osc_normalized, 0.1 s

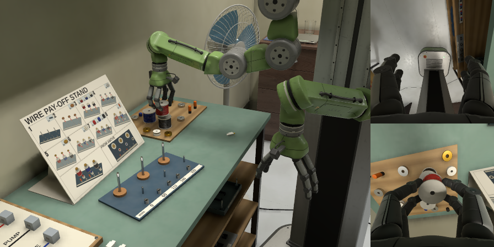R 210 -621 114, 0 -1 -100, 99 11 -1, 37, tips 19 -26 146, 18 27 146, -18 27 146, -18 -26 146. L 388 35 131, 0 0 -100, 0 -100 0, 126, tips 18 74 147, 18 -74 147, -18 -74 147, -18 74 147. Base. Camera 1205 430 748, -65 -61 -45, -67 74 -3

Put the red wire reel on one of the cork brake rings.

[0.132, 0.071, 0.015, 0.000, 0.000, 0.000, 0.64, 0.000, 0.000, 0.000, 0.000, 0.000, 0.000, 0.000, 0.000, 0.000, 0.000, 0.000, 0.000, 0.000, 0.000, 0.000, 0.000, 0.000, 0.000, -1.00, 0.000, 0.000, 0.000, 0.000, 0.000, 0.000, 0.000, 0.000, 0.000, 0.000, 0.000, 0.000, 0.000, 0.000, 0.000]
